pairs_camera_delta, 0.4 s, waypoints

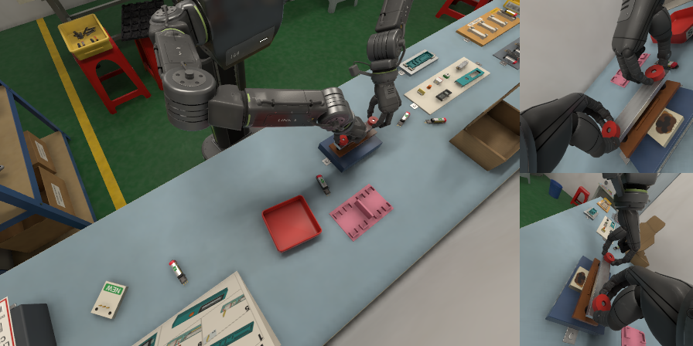R 244 -99 695, 2 46 89, 94 -30 14, 23, tips 12 21 104, 20 57 106, 5 57 106, -8 35 47, -18 35 43. L 346 -161 726, 2 46 89, -35 -83 44, 23, tips 13 -22 104, 20 -56 106, 4 -57 106, -8 -35 48, -18 -34 43. Base. Camera 675, -1 -46 -89

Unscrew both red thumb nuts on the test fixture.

R: position x=-1 y=+1 z=+0 rotation rx=+0.0 ry=-0.6 rz=-1.0 grip=+6 thumb thumb_x=+0 thumb_y=-3 thumb_z=+0 index index_x=+0 index_y=+3 index_z=+0 middle middle_x=-1 middle_y=+3 middle_z=+0 ring ring_x=+0 ring_y=+0 ring_z=+1 little little_x=+0 little_y=+0 little_z=+1 | L: position x=+0 y=+0 z=+0 rotation rx=+0.4 ry=-0.6 rz=-1.1 grip=+6 thumb thumb_x=+0 thumb_y=+3 thumb_z=+0 index index_x=-1 index_y=-3 index_z=+0 middle middle_x=+0 middle_y=-3 middle_z=+0 ring ring_x=+0 ring_y=+0 ring_z=+0 little little_x=+0 little_y=+0 little_z=+1
